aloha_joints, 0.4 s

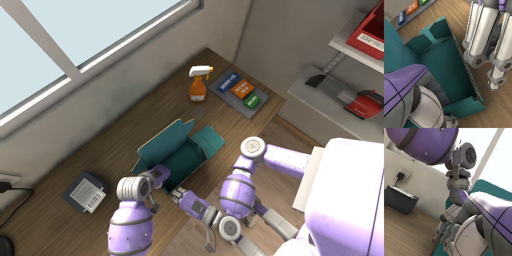R joints 91 -7 -100 111 -22 -102 92, 411 223 870, 61 28 -74, 73 15 66, 0, tips 21 44 80, 17 48 124, 6 43 75, -10 40 66. L joints 91 58 -56 101 90 -80 -40, 495 230 832, -3 21 -98, -22 95 21, 1, tips 15 -33 124, 17 -52 124, 7 -46 62, -10 -43 56. Torso joints 328. Base. Camera 359 191 1577, 30 -27 -92, -64 -77 1
[1.588, 1.005, -0.975, 1.771, 1.568, -1.388, -0.696, 0.01, 0.015, -0.033, 0.124, 0.017, -0.052, 0.124, 0.007, -0.046, 0.062, -0.010, -0.043, 0.056, 1.583, -0.129, -1.743, 1.936, -0.381, -1.776, 1.600, 0.00, 0.021, 0.044, 0.080, 0.017, 0.048, 0.124, 0.006, 0.043, 0.075, -0.010, 0.040, 0.066, 0.328, 0.000, 0.000, 0.000]

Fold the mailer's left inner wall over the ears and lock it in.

[1.581, 1.004, -0.976, 1.764, 1.571, -1.381, -0.701, 0.00, 0.021, -0.054, 0.116, 0.019, -0.042, 0.119, 0.006, -0.045, 0.063, -0.010, -0.043, 0.057, 1.543, -0.117, -1.607, 1.886, -0.391, -1.676, 1.485, 0.00, 0.021, 0.044, 0.080, 0.017, 0.047, 0.125, 0.006, 0.043, 0.074, -0.010, 0.040, 0.066, 0.328, 0.000, 0.000, 0.000]
